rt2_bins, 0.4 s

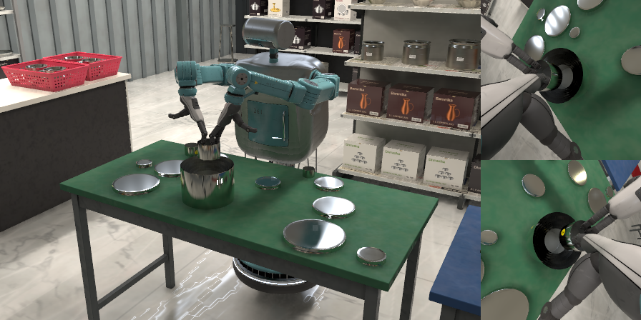R 634 -80 234, 16 -49 -86, 8 87 -48, 96, tips 15 -37 106, 21 130 107, 4 131 108. L 634 138 234, 15 49 -86, -8 87 48, 96, tips 15 37 106, 21 -130 107, 4 -131 108. Base. Camera 2025 994 803, -80 -48 -36, -52 86 -1

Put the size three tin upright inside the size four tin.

0 128 128 128 128 128 128 0 128 128 128 129 128 128 128 128 128 128 128 128 128 128 128 0 128 128 128 128 128 128 128 128 128 128 127 126
